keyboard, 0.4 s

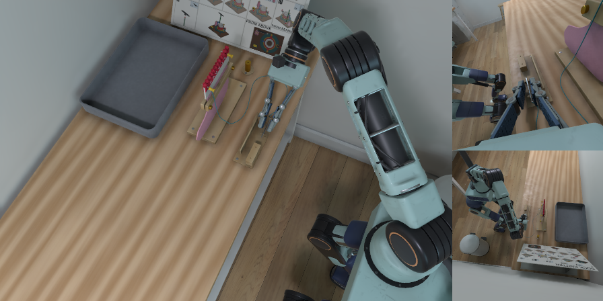R 90 1009 590, -37 62 -69, -88 -1 47, 15. Base. Camera 1825, -2 89 45, 100 3 0

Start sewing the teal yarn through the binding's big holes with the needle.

> d1 r15 w2 i4 l2
